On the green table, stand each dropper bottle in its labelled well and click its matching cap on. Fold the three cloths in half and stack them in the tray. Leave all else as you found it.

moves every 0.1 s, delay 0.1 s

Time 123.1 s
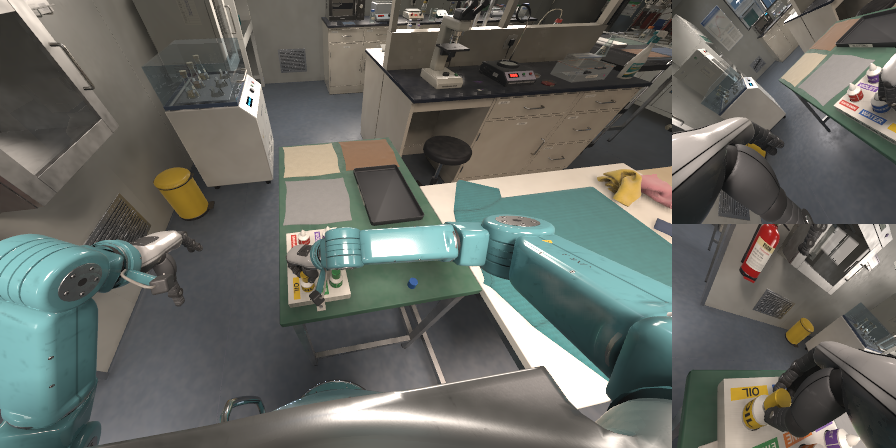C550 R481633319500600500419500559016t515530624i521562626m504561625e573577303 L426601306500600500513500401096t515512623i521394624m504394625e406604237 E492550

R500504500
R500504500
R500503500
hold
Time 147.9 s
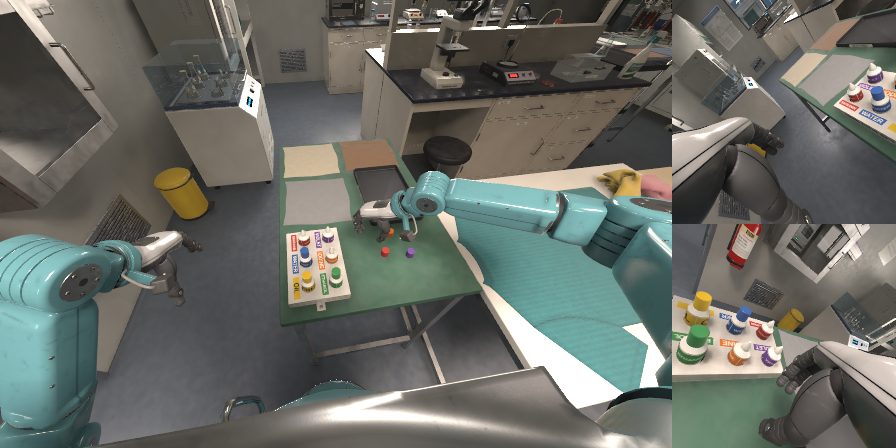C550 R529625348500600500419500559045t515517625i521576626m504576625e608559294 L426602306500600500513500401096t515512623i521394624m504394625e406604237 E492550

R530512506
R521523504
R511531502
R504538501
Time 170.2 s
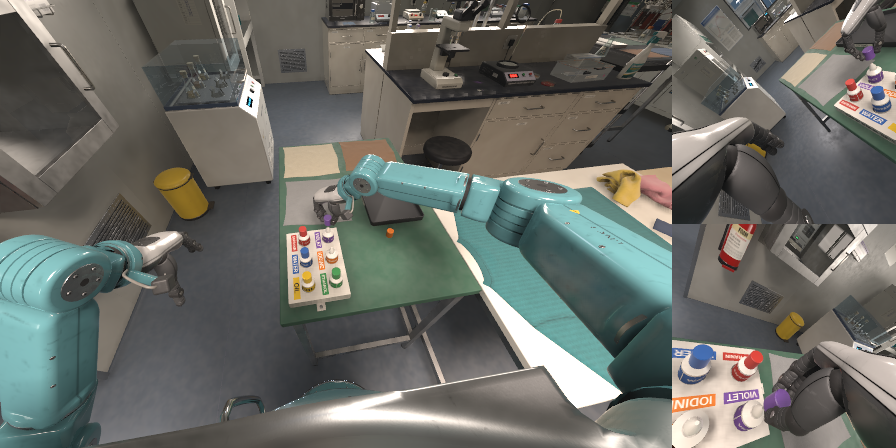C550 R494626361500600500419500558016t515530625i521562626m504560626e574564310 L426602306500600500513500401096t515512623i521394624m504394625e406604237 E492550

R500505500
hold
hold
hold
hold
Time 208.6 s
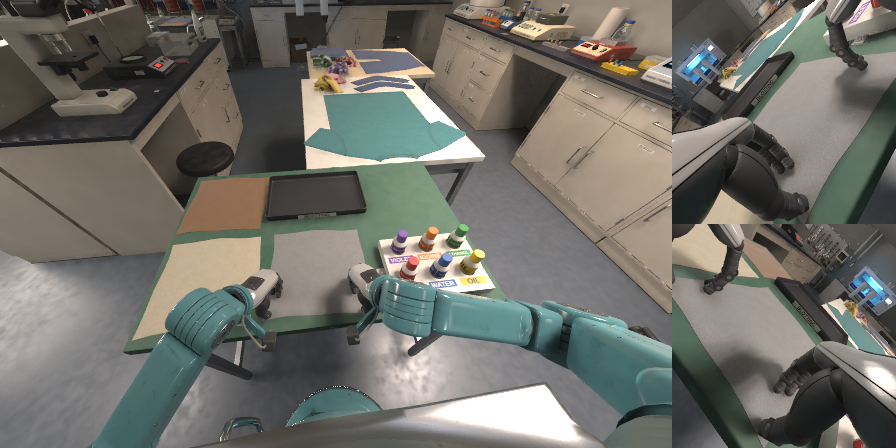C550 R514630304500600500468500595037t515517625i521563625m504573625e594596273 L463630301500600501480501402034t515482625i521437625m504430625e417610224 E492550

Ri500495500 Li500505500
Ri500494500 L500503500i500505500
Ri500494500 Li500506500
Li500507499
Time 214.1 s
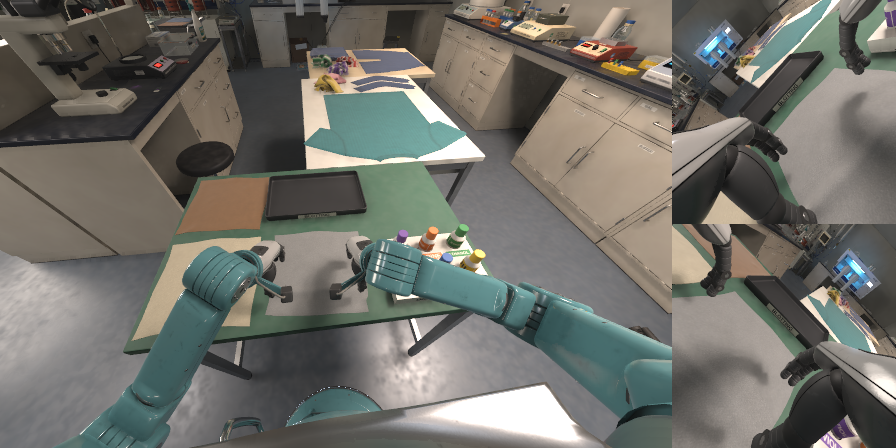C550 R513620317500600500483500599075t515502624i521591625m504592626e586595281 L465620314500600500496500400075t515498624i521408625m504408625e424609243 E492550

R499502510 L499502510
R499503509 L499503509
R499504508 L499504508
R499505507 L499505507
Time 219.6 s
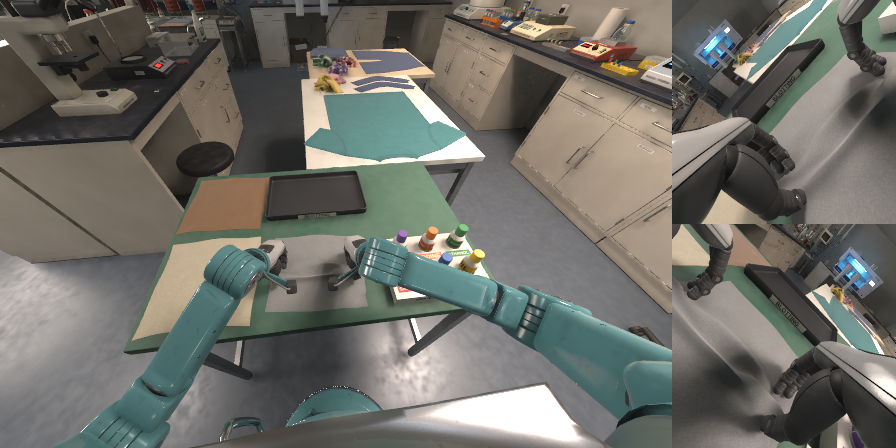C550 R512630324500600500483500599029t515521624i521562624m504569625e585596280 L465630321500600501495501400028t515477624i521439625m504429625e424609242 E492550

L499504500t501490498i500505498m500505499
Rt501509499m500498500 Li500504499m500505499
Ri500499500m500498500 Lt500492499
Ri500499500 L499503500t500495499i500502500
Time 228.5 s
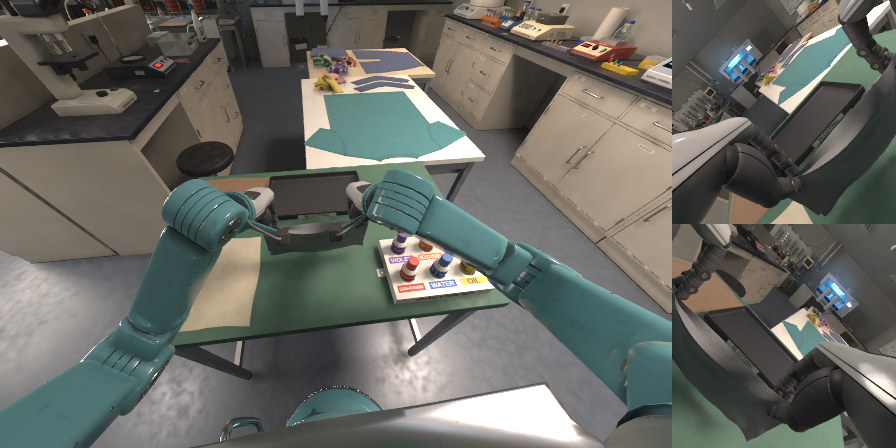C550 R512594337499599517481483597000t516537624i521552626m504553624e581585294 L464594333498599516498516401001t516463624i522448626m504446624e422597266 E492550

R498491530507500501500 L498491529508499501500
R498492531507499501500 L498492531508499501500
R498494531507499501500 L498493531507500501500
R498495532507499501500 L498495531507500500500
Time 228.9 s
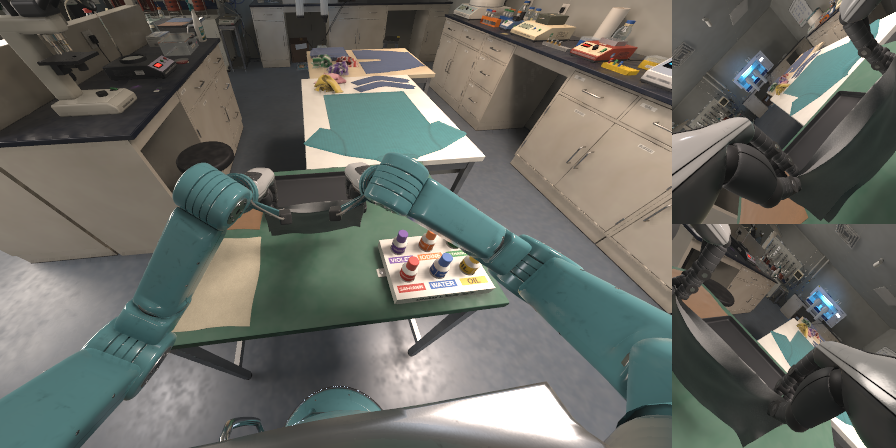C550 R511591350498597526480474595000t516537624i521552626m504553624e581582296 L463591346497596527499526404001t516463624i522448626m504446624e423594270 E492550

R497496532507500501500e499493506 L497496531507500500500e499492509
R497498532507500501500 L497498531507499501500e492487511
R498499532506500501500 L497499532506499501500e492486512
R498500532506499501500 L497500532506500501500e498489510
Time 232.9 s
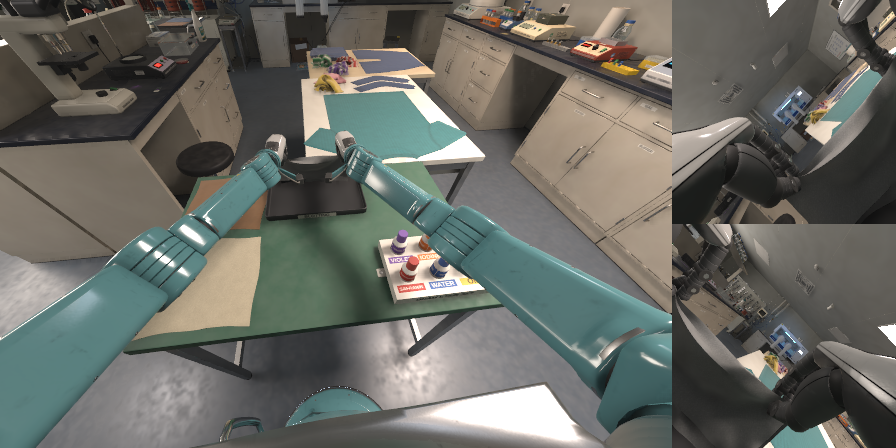C550 R506605412493580560481440577000t516537624i521552626m504553624e554576304 L458605406493580560499560420000t516463624i522448626m504446624e437572290 E492550

R501512490499500500500e508508496 L502512490499500500500
R501511489499500500500 L502512489498500500500
R501512488498500500500 L501510489
R501511488 L501510488498500500500
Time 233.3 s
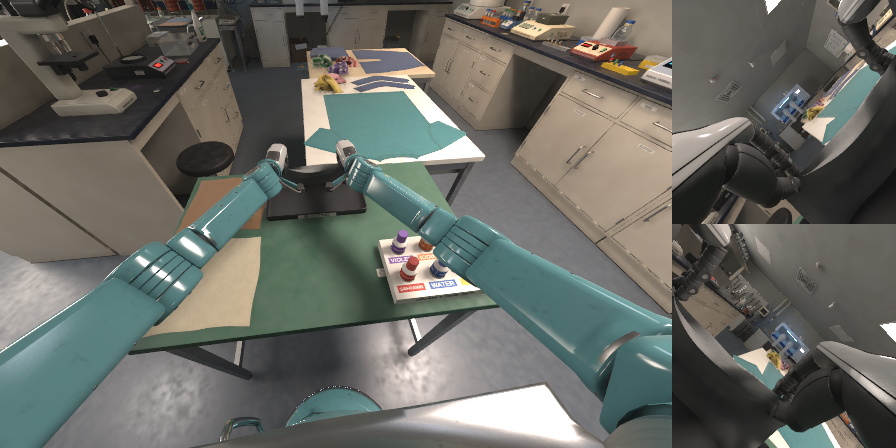C550 R506610407493581559481441579000t516537624i521552626m504553624e558580302 L459609402493581559498559419000t516463624i522448626m504446624e434577287 E492550

R501510489498500499500 L501510488
R502510489 L501511488498500500500
R502510488498500500500 L502510488498500499500
R502510487498500500500 L502509488498500499500
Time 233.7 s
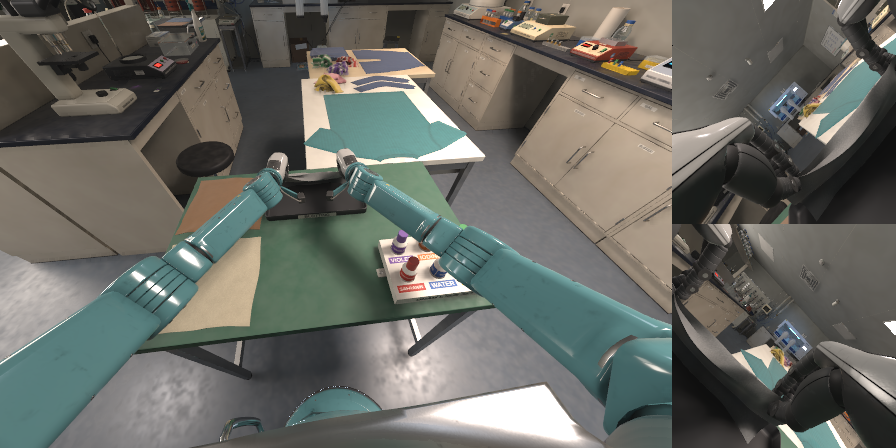C550 R507614402494582557481443580000t516537624i521552626m504553624e561583299 L459614397493582556499556417000t516463624i522448626m504446624e431582284 E492550

R501509487497500500500 L501510488498500500500
R501509488 L501509488498500500500
R502509488498500500500 L502509488497500500500
R501509487498500500500 L501509488
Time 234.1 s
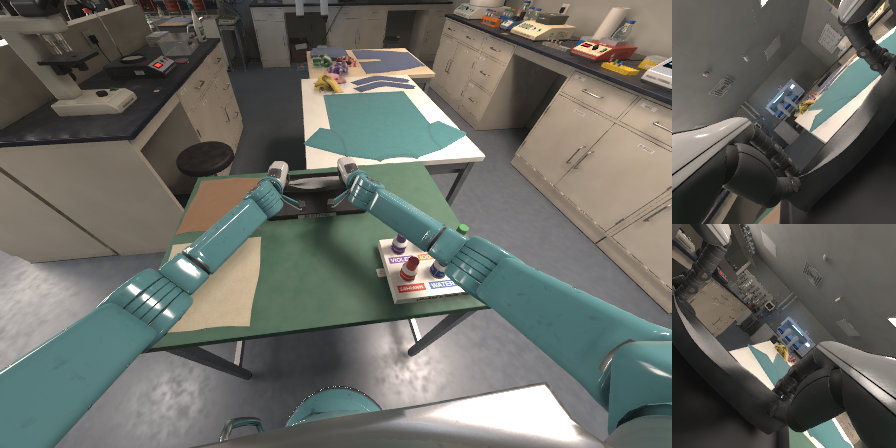C550 R507618397494584554481446582000t516537624i521552626m504553624e564587296 L460618392493584554499554416000t516463624i522448626m504446624e429585281 E492550

R502509487497500499500 L502509487498500499500
R502509487 L501509487498500499500
R501508487498500500500 L501508487498500500500
R501508487498500500500 L502507487498500500500
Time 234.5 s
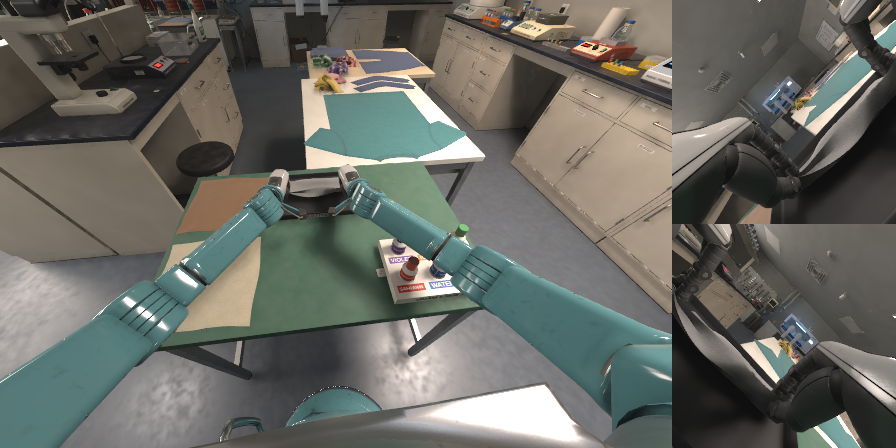C550 R508622391494585552481448583000t516537624i521552626m504553624e566590293 L460621386494586551499551414000t516463624i522448626m504446624e426589277 E492550

R501506490498500500500e507502497 L502506489498500500500
R502506491 L501505491
R501503494 L500504494499500500500e495501498
R500503496499500500500 L500502496
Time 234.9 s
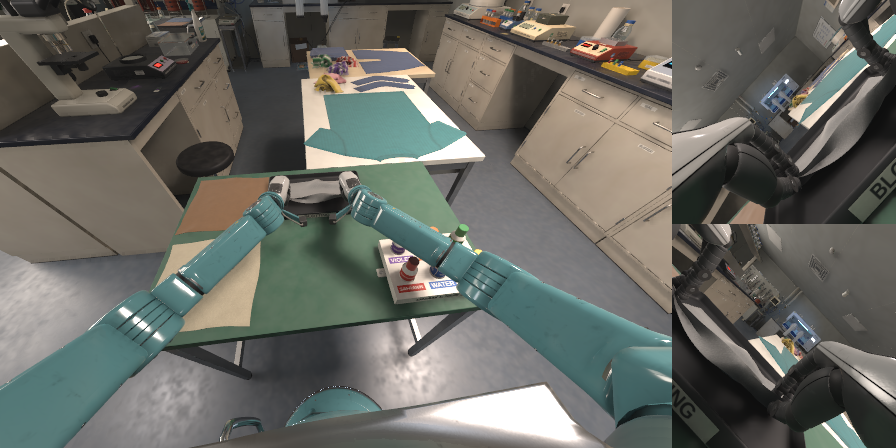C550 R508624387494586550481450584000t516537624i521552626m504553624e569591292 L461624382494587550499550413000t516463624i522448626m504446624e425591275 E492550

hold
R500500500
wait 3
Rt501515495
Rt501510497i499494497m500500499 Lt500490497i498507497m500500499
Rt500498500i500506500m500509501 Lt499502499i499494499m500492500
Rt499488501i500515500m500514501 Lt499512501i499482501m500486501
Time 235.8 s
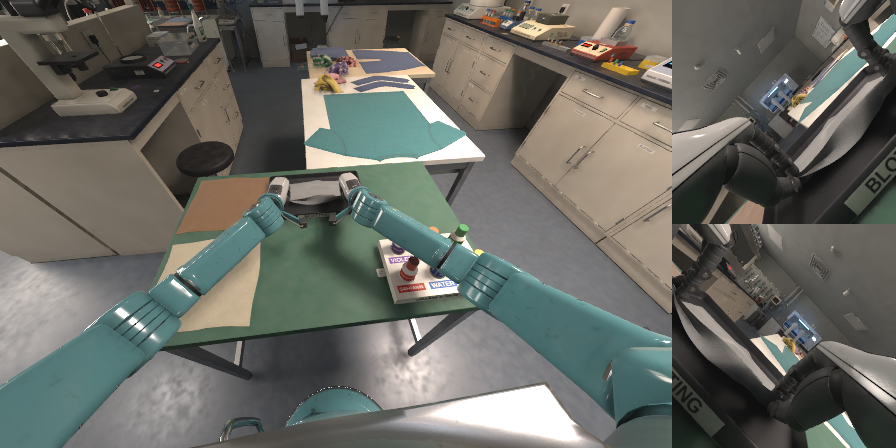C550 R508624387494587550481450585001t516538624i521553626m504555624e569591292 L461624382494587550499550413001t516462624i521448626m504445624e424590275 E492550

Rt499485501i500517500m500514501 Lt499514501i500483499m500486501
Li500487500m500491501
Rt500495500i500505500m500503500 Li500496499m500497500
Li500499500
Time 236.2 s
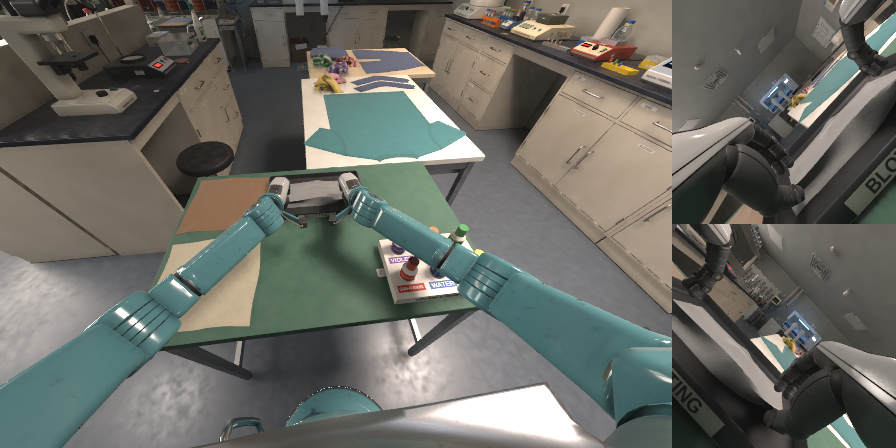C550 R508624387494587550481450585030t515525624i521569625m504569625e569591292 L461624382494587550499550413029t515475624i521431625m504431625e424590275 E492550

hold
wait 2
R500499499t500498500i500502500m500502500 L500500499t500502500i500498500m500497500
R500498497t500493500i500508500m500508500 L501499498t500508500i500492500m500492500
R501496495t500487500i500513500m500513500 L501496495t500513500i500487500m500487500
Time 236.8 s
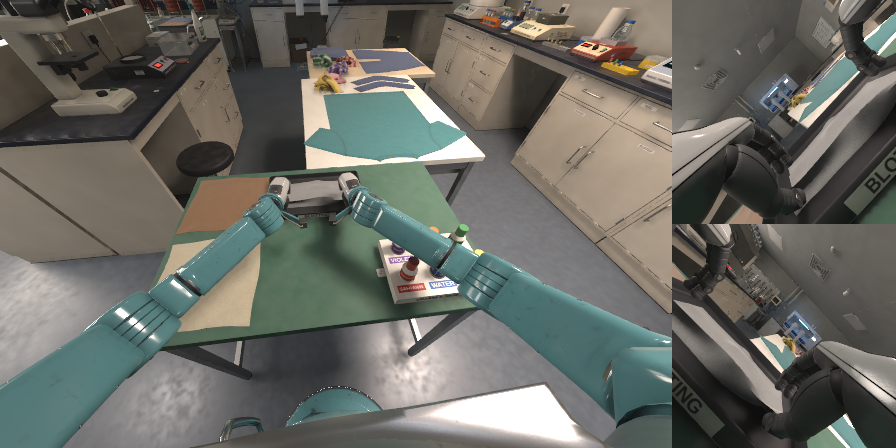C550 R508623387494587550481450585035t515522624i521572626m504572625e569591292 L461623381494587550499550413035t515478624i521428625m504428625e424591275 E492550

R501494493t500483500i500516500m500516500 L501494493t500517500i500484500m500484500
R501491491t500484500i500515500m500515500 L501492491t500516500i500485500m500485500
R501489489500499499500m500510500 L501490489
R502488488499499499500 L502488488498500499500
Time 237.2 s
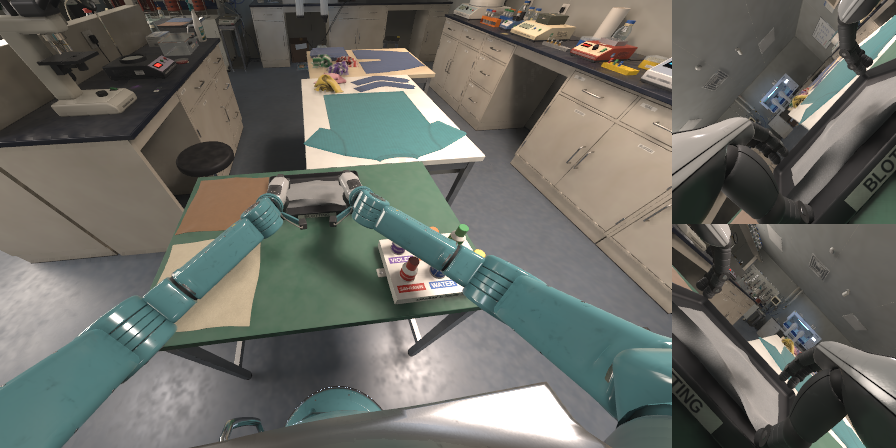C550 R509620383495587550480450584070t515505625i521590626m504590626e572591290 L462620378494587550499550413071t515495625i521410625m504410625e422592273 E492550

R502488487497500499500 L502488487497500499500
R501486487496500500500t501497500 L502486487496500500500
R501486488496500500500 L502486488496500500500
R502486488496500499500t500499500 L501486488496500499500
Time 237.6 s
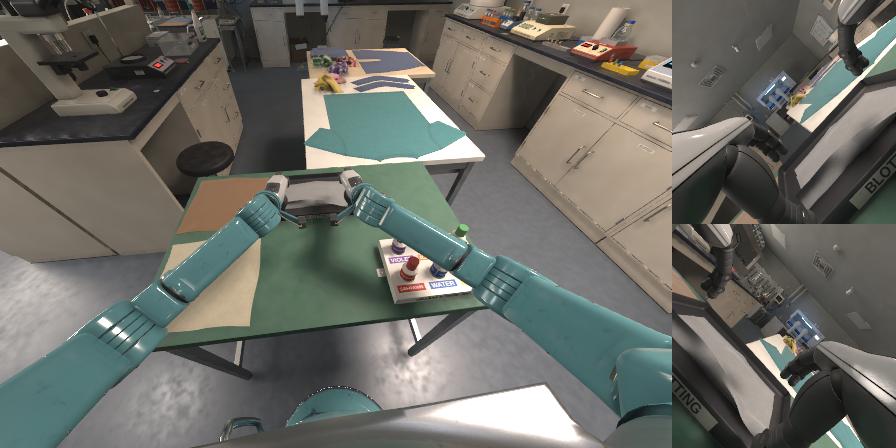C550 R509615378495589546479454587075t515501624i521591626m504591625e576591290 L462615372495589545499545411075t515498624i521409625m504408625e419591272 E492550

R502487488495500499500 L501487488495500499500
R502487488494500499500t500501500 L501488488494500499500
R501488488494500499500e505492505 L502488488494500500500
R501488487494500499500 L502488488494500500500
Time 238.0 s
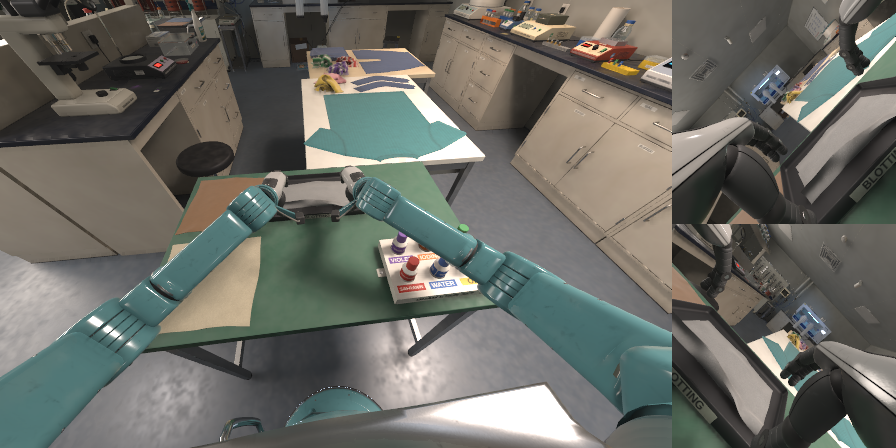C550 R510609372496592539479462590075t515501624i521591626m504591625e578588292 L463610367496592538500538408075t515498624i521409625m504408625e417590272 E492550

R501488487493500500500 L501488487493500499500e495492505
R502489487493500500500 L501489487493500499500
R502489488493500499500 L502489488493500499500
R502489488494500499500 L502488488494500499500
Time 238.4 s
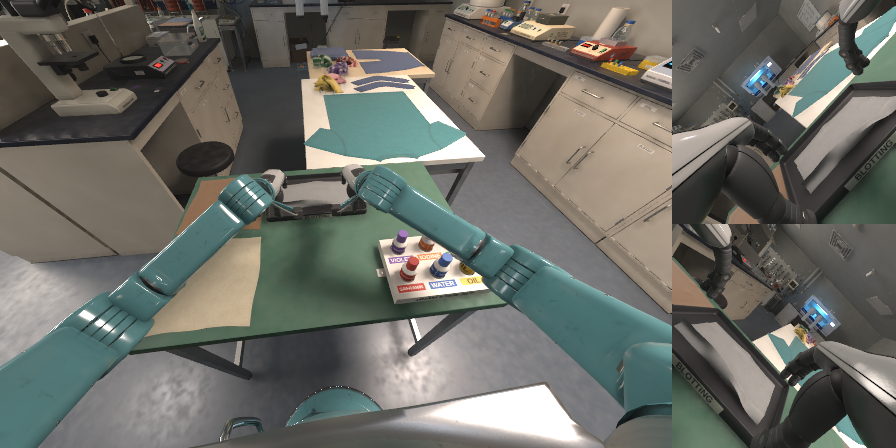C550 R511605366497595530479470593075t515502624i521591626m504591625e579586293 L464605361497596529500529404075t515498624i521408625m504408625e415587274 E492550

R501489489494500499500 L502489489494500499500
R501491491495500499500 L501491490495500500500
R500493493496500499500 L501493493496500500500
R501495495497500500500 L501495495497500500500
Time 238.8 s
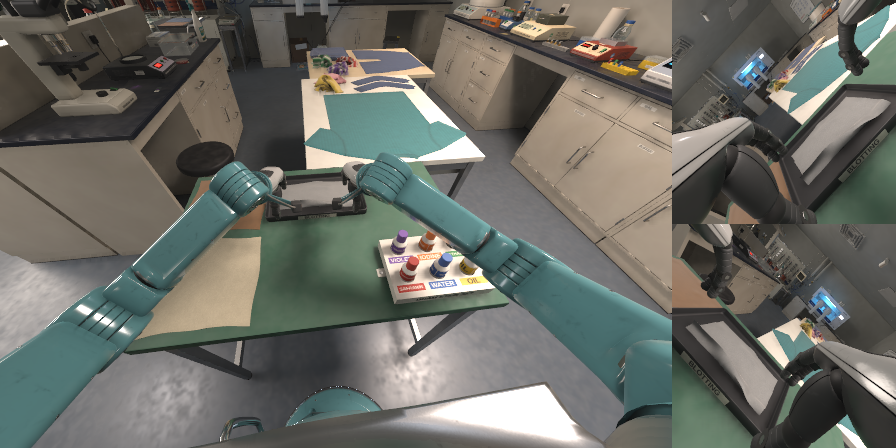C550 R511601362498597523478477595075t515502624i521591626m504591625e579584295 L464601357497597523500523403075t515498624i521408625m504408625e415586276 E492550

R500497497498500500500 L500497497
L500499499499500500500
R500500499
hold
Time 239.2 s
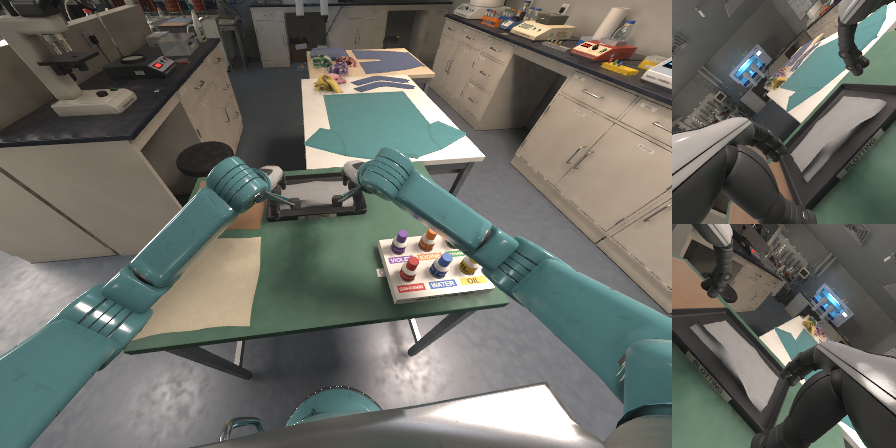C550 R511600361498598521478479595075t515502624i521591626m504591625e579584295 L464600356497598521500521402075t515498624i521408625m504408625e415585276 E492550

hold
hold
R500501503t500505500i500496500m500495500 L500501502t500495500i500506500m500506500
R499502506501500500500t500511500i500490500m500489500 L500502505501500500500t500489500i500511500m500511500
R498503510502500500500t500512500i500489500m500488500 L499504510502500500500t500488500i500512500m500512500
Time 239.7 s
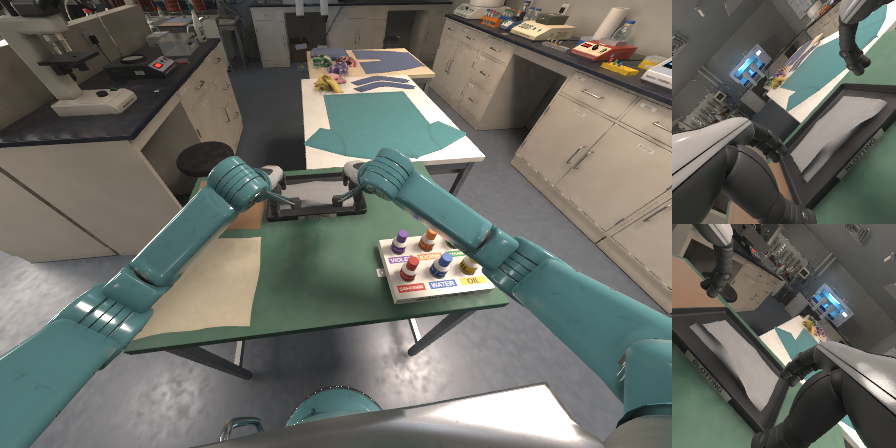C550 R511601362498598521478479595066t515506625i521587626m504587626e578584295 L464601357497598521500521402065t515494624i521414625m504414625e415585276 E492550

R498505514502500500500t500511500i500489500m500488500 L498506514502500500500t500489500i500512500m500512500
R497508519503500501500t500510500i500488500m500488500 L498507519503500500500t500490500i500512500m500512500
R497509523504500501500t500510500i500489500m500495500 L498508523504500500500t500490500i500505500m500505500
R497510525504500500500t500508500i500494500m500494500 L497510525505500501500t500492500i500505500m500505500
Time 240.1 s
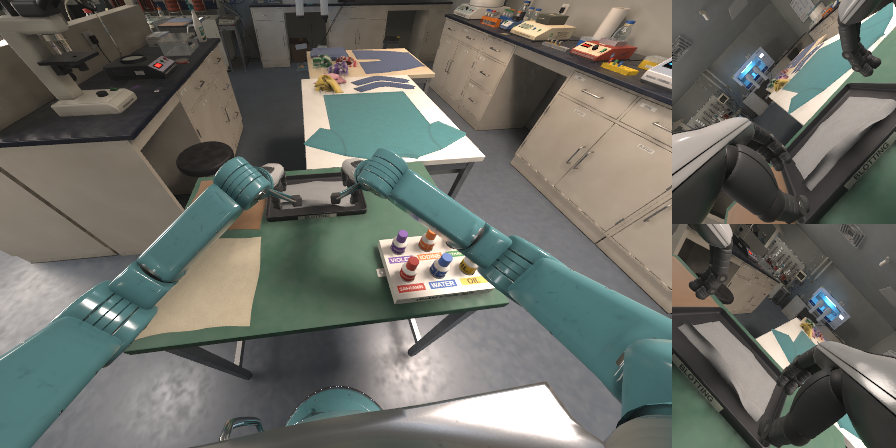C550 R510604370497597525479475594038t515519625i521572626m504573626e576584296 L463604365497597525500525403038t515481625i521428625m504428625e417585277 E492550

R496510526505500500500t500500499i500497499m500498499 L497510526505500501500t500499500m500502500
R496510526505500501500t500505499i500494499m500494499 L497510526505500500500t501495499i500508499m500505499
R497509526505500501500t500499500i500499500m500499500 L498509526505500500500t500499500i500501500m500501500
R497509526504500501500t500506500i500496500m500499500 L498510525504500500500t500492498i500504499m500502499
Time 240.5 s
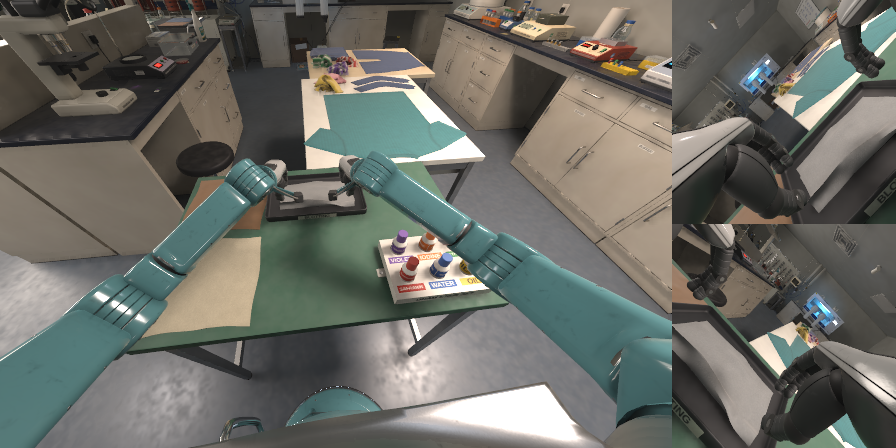C550 R509608381497595531479469593029t516524624i521567625m504568625e572584298 L462608376497595531500531405029t515476624i521433625m504431625e421584280 E492550

R496510526504500501500t500500501i500503500m500501500e488495506 L497510526504500501500t499500500i500498500m500499500
R497510526505501501500i500502500e487495506 L497510526505500501500t500501500
R497510526505500501500 L498510525505500500500t500503501m500499501
R497513523504500501500 L498512523505500500500
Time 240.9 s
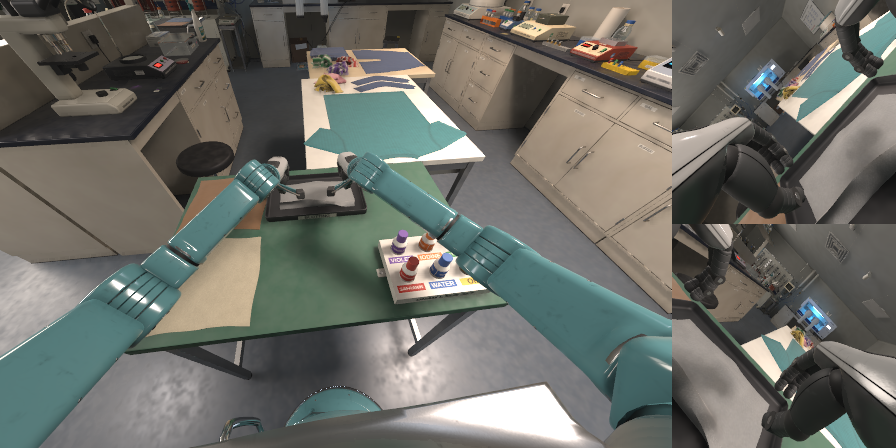C550 R507612392496593537479463591030t515524625i521569625m504569625e566582300 L461612387496593537500537407029t515475624i521431625m504430625e427582283 E492550

R497514521504500500500 L498514521504500500500
R497518517503500500500 L498518518503500500500
R498520514503500500500 L498520515
R499520511 L499520510501500500500
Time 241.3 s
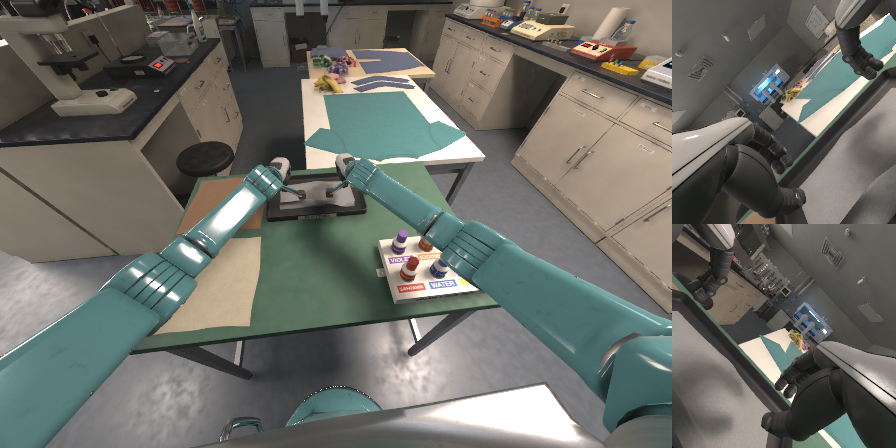C550 R506619400496591541479459589030t515524625i521569625m504569625e559580301 L460619395496591541500541409030t515476624i521431625m504430626e434579286 E492550

R499517507 L499517506501500501500
R499512504 L499512504
R500507503 L500507503501500500500
R500503501
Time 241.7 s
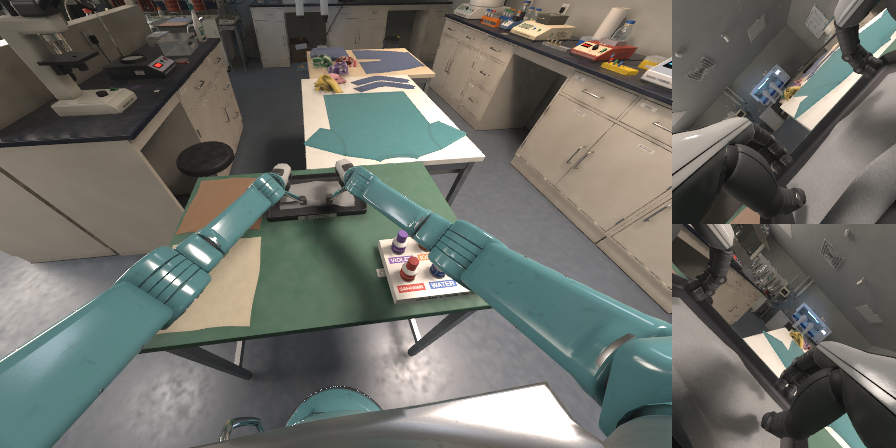C550 R506625402496591542479458589030t515524625i521569625m504569625e554580301 L460624397495591542500542409030t515476624i521431625m504430626e438577287 E492550

L500501500
hold
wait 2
R500501500 L499502500
R500502500
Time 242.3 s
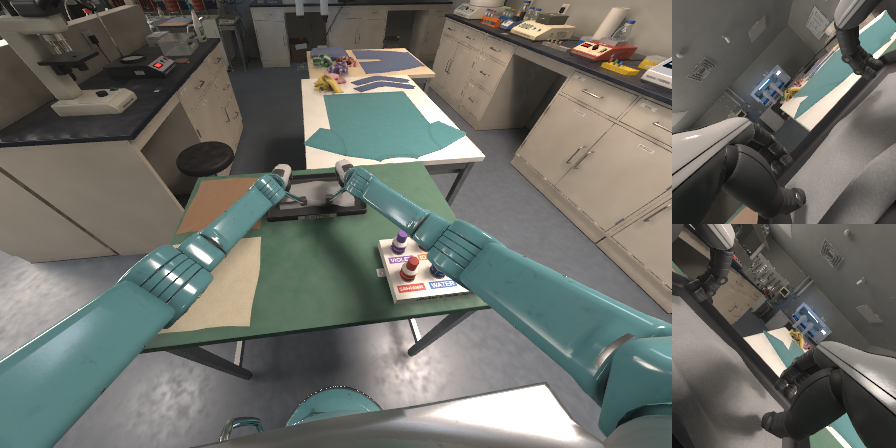C550 R506625402496591542480458589030t515524625i521569625m504569625e554580301 L460625397495591542500542409030t515476624i521431625m504430626e438577287 E492550

R500502500 L500503500
R500502500 L500503500
R500502500 L500503500
R500502500 L500502500
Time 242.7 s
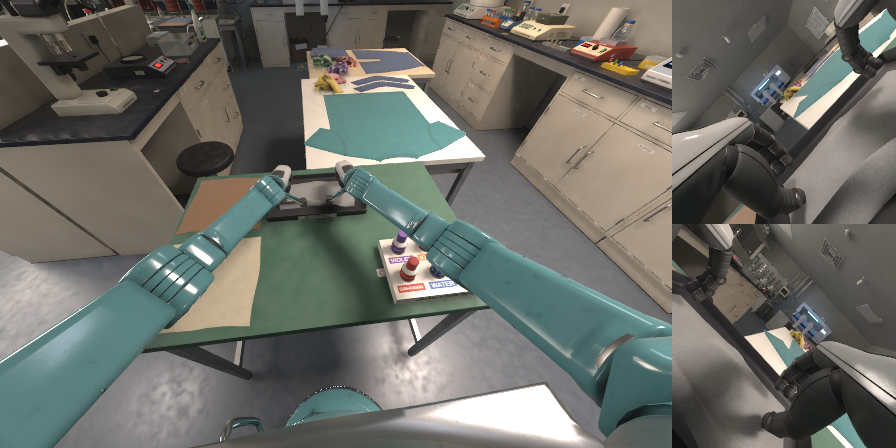C550 R506626402496591542480458589030t515524625i521569625m504569625e554580301 L460626397495591542500542409030t515476624i521431625m504430626e439577287 E492550

R500502500 L500502500
R500502500 L500502500
Rt500500499 L500502500
hold
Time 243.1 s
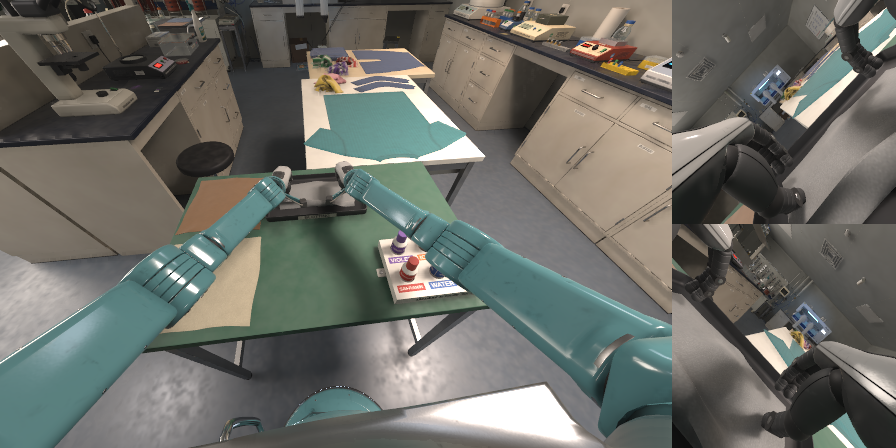C550 R506626402496591542480458589030t515524625i521569625m504569625e554580301 L460627397495591542500542409030t515475624i521431625m504430626e439577288 E492550

R500502501
hold
hold
R500501500 L500502500
R500501499 L500502498
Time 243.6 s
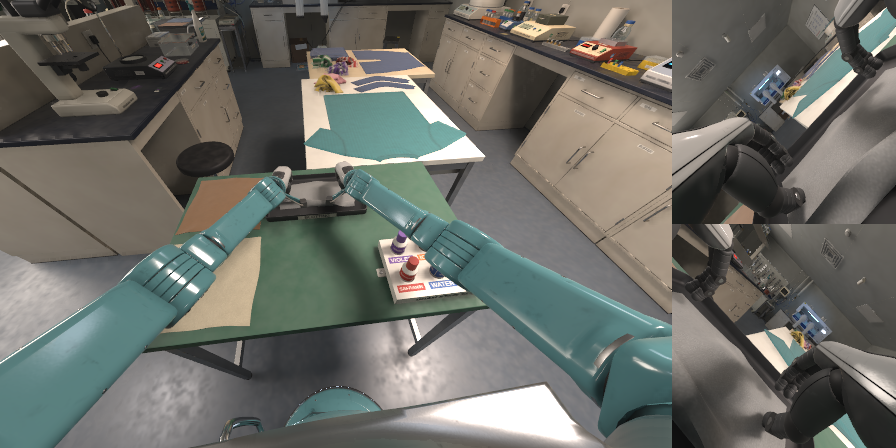C550 R506626402496591542479459589030t515524624i521569625m504569625e553580301 L460627397495591542500542409029t515475624i521431625m504430626e439577288 E492550

R501502497t499500501 L500503496t501501500
R501501497 L501503495
R501501497t500498501 L500502495t501504501
R501501497t500496501 L500502496
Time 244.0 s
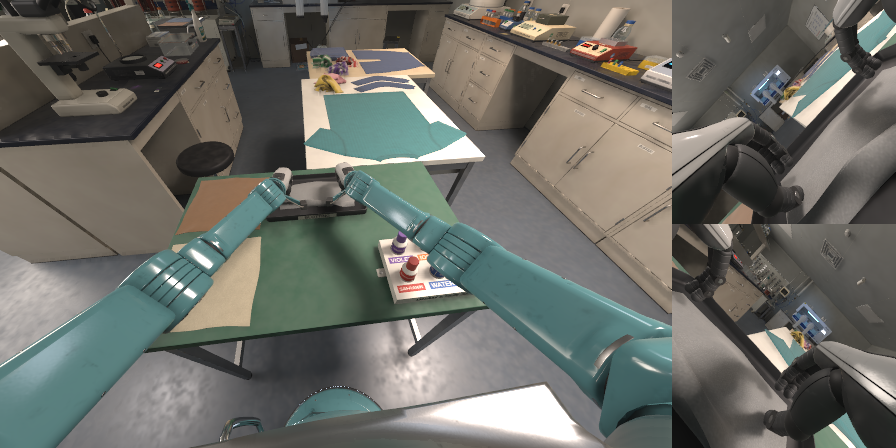C550 R506626401496591542479458589027t515527624i521569625m504569625e555581300 L460627395495591542500542409027t515473624i521431625m504430626e437580286 E492550

R500502497 L500503496t501505501
R500502497t500495501 L500503495t500506501
R500502497 L500503495t500507501
R500502497t500494501 L500504495t500508501
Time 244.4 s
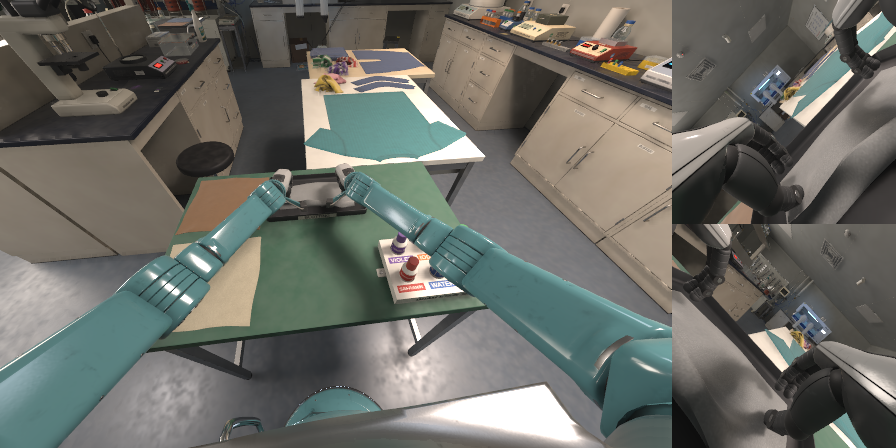C550 R507627400496591542479458589027t515527624i521569625m504569625e556582300 L461627394496591542500542409027t515472624i521431625m504430626e436581285 E492550

R501502497t500493501 L500504496t500509501
Rt501492501
Lt500510502
Rt501492501 Lt500511502
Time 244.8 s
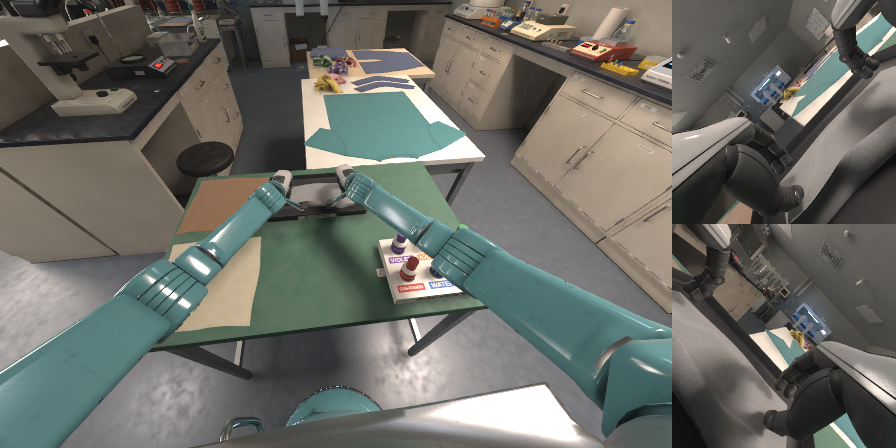C550 R507626399496591542479458588028t515526624i521569625m504569625e557583299 L461627393496590542500542409027t515473624i521431625m504430626e435582284 E492550

Rt501491501
Rt501489501i500503500m500503500 L499503499t500515501i500497500m500498499
R500501500t501482500i500508500m500508500 L499502499t500522500i500491500m500492499
R500498500t501474499i500513500m500513500 L499499499t501529499i500486500m500487500
R501493499500500500500t501467498i500517500m500516500 L498494499t501535497i500483500m500483500
R501488499t501466496i500515500m500515500 L498489499t501536495i500485500m500485500
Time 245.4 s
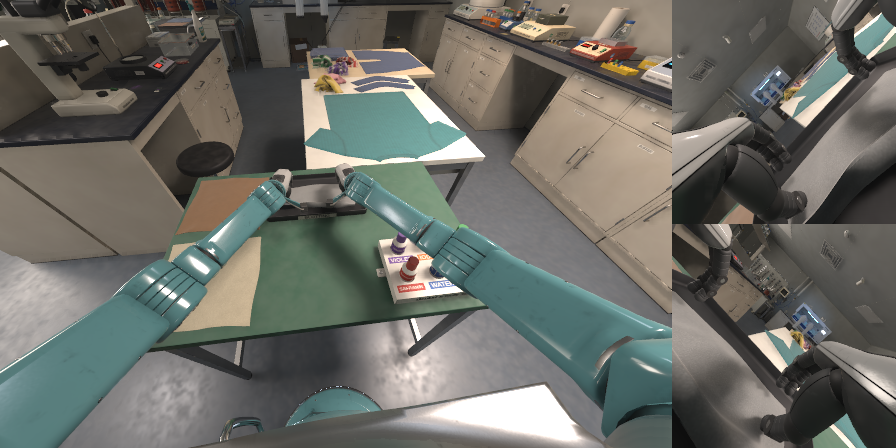C550 R507625399496591542479458589051t516514624i521579625m504579625e558583300 L461625393496590542500542409051t515487624i521420625m504420625e434582284 E492550

R500483497t500474495i500510500 L498483498t501529494
R500477495 L498478496t502517496
R500475489499500500500t499508502 L498475491498500500500t499492502
R500477484496500500500t499515504 L498476485495499500500t499484504
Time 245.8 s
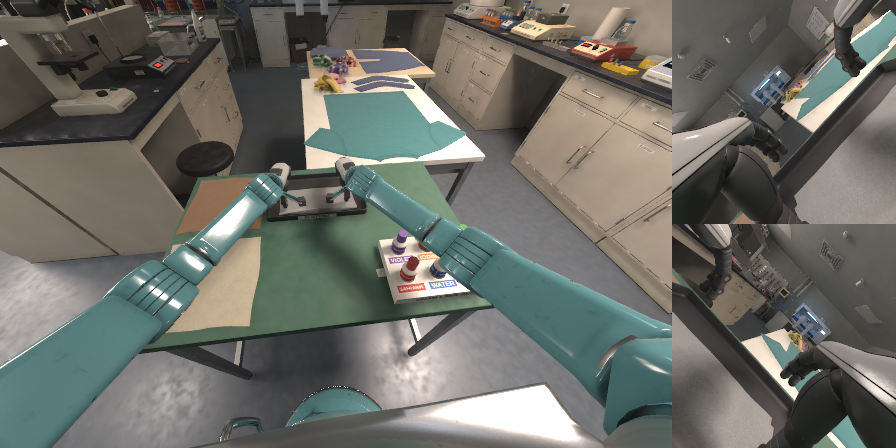C550 R507617397496591542480458589093t516484620i521592625m504591625e562583299 L460618391495591542500542409096t517519619i521408625m504408625e430582283 E492550

R499480479494500500500t499516504 L499478480494500500500t498481504
R499482475494500499500 L499482475494500499500
R499484473494500499500t500505501 L498484473494500499500
R499484472494500499500t500502500e511499500 L498484472494500499500e482501494
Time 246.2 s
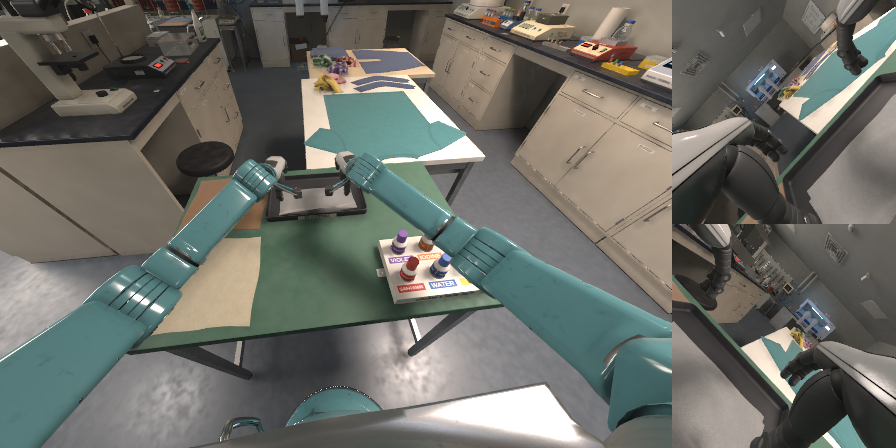C550 R506609388496594535479465591076t515500624i521592625m504591625e567583299 L460609382496594534500534406077t515500624i521408625m504408625e423584280 E492550

R498485472494500499500 L497485473494500499500
R496488472493500499500 L496488472493500499500t500499500
R495492471493500499500 L494492471493500499500
R493494471494500499500 L493494470493500500500
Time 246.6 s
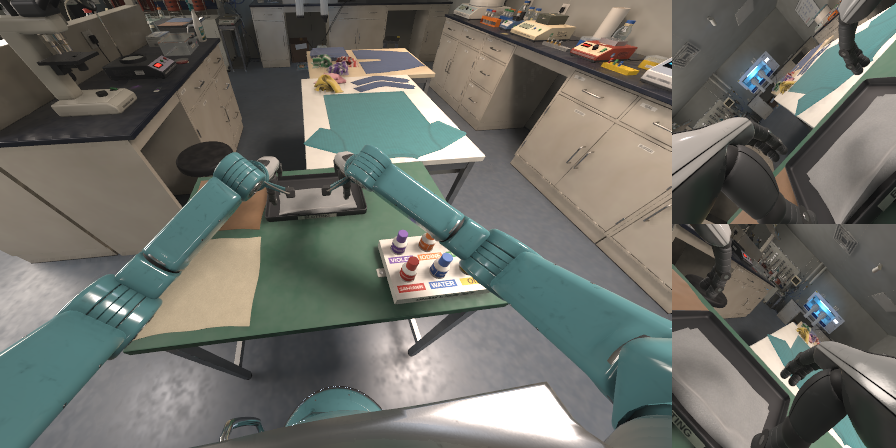C550 R505604376497596526479474594075t515502624i521592625m504592625e570583298 L458604370497597526500526403075t515499624i521408625m504408625e416584278 E492550

R492496470494500500500 L492496470494500500500
R491497470493500500500 L492496470494500499500
R492497471493500499500 L492498471494500499500
R492497473494500499500 L492497474494500499500
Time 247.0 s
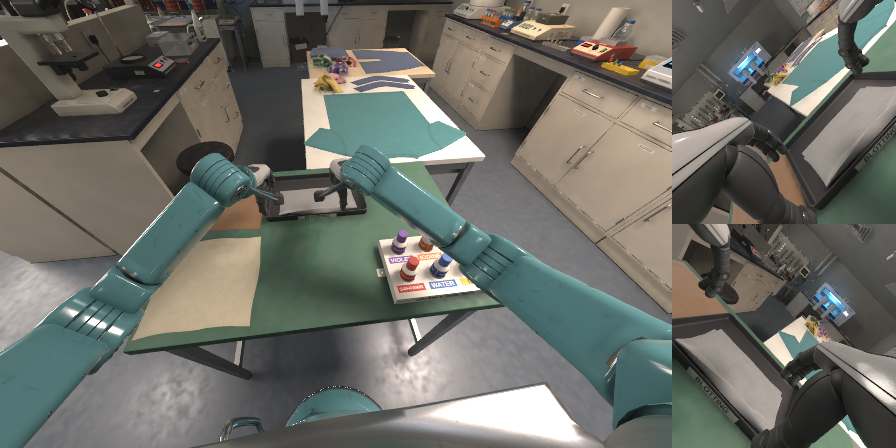C550 R502602363498598518479482596075t515502624i521592625m504592625e568585297 L455602357498598518501518402075t515498624i521408625m504408625e410586273 E492550

R493498477495500499500e497500500 L494498478494500500500
R495498482496500499500 L495498483496499500500
R497499489 L497499488497499500500
R498500493 L498500493
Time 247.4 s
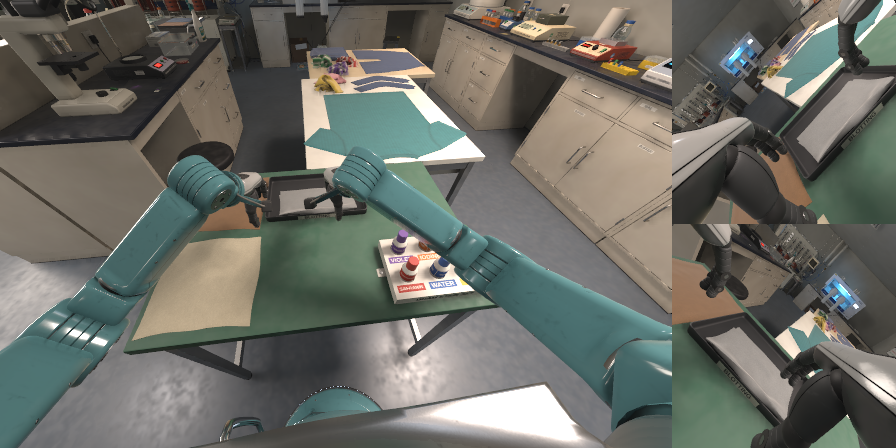C550 R500601354499599512479488597075t515502624i521592625m504592625e567585297 L452601348498599511501511401075t515498624i521408625m504408625e407587270 E492550

R499500497499500500500 L499500497
hold
hold
L500500500
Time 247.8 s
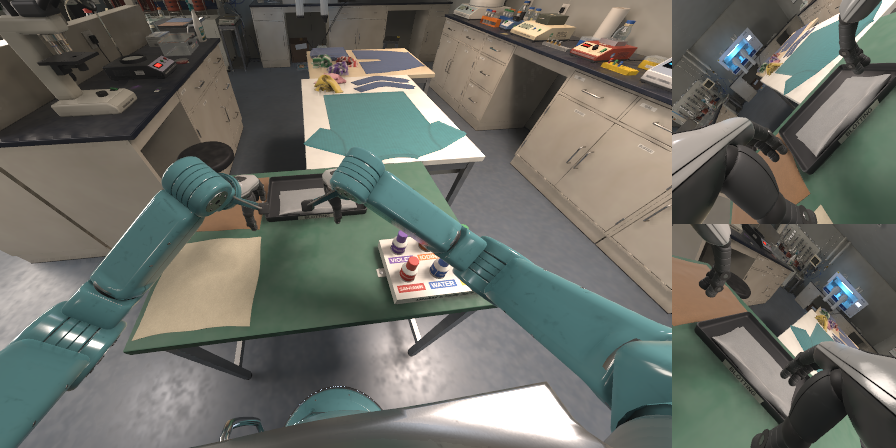C550 R499601352499599511479489597075t515502624i521592625m504592625e567586297 L452601347498599510501510401075t515498624i521408625m504408625e407587270 E492550

hold
R499500499 L499500499
R496500498 L497500498
R492501496 L492501496
R487501493 L487501493499501499500
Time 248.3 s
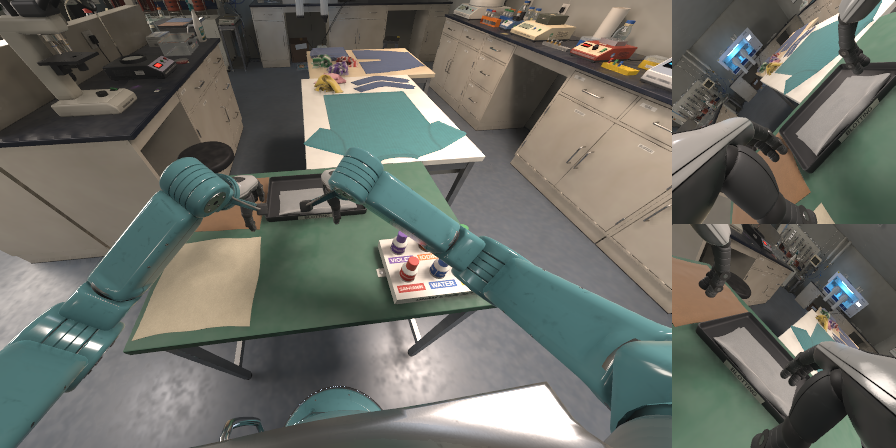C550 R498601351499599510479490597075t515502624i521592625m504592625e565586297 L450601346498599510501510401075t515498624i521408625m504408625e406587269 E492550

R482501489499500500500 L482502490
R476502486 L476502487e478497484
R471503483498500500500 L470503484499500500500
R466503481 L465503481498500500500
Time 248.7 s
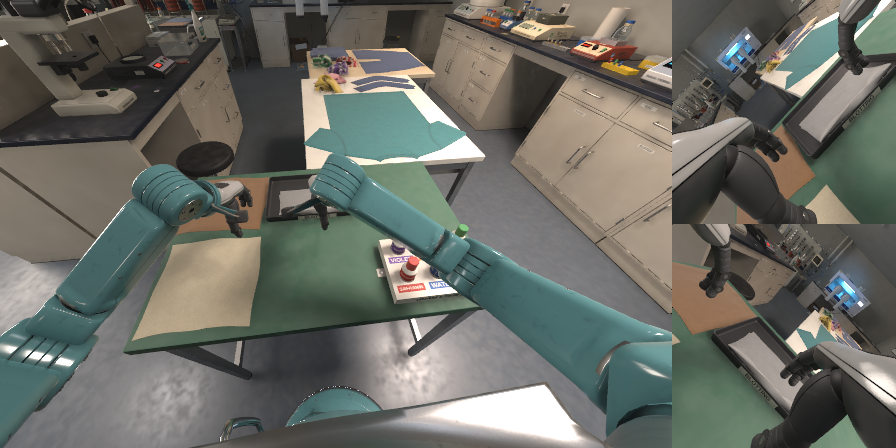C550 R488602346499600509479491597075t515502624i521592625m504592625e557586296 L441602341499600509501509400075t515498624i521408625m504408625e397586262 E492550

R462503479498500500500 L463504479
R461503478 L461504478498500499500
R461504477498499500500e471492500 L461505478498500499500
R461506478498499500500e475483506 L461507479498500500500
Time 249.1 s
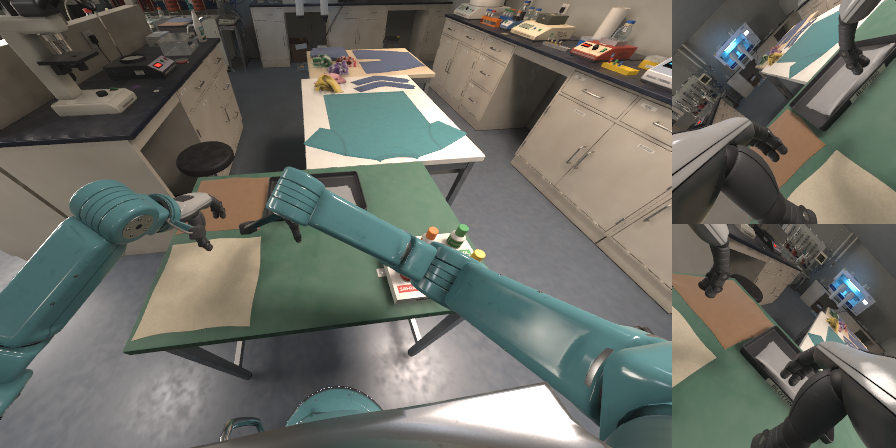C550 R472603337499600506478494597075t515502624i521592625m504592625e544585295 L425603332500600506501506400075t515498624i521408625m504408625e385583249 E492550

R461509479498500500500e477478509 L462510479498500500500
R462512479498500500500e475476508 L462512480497500500500
R462513479497500500500e473476505 L462514480497500500500
R462514480497500500500e471476502 L462515481497500500500
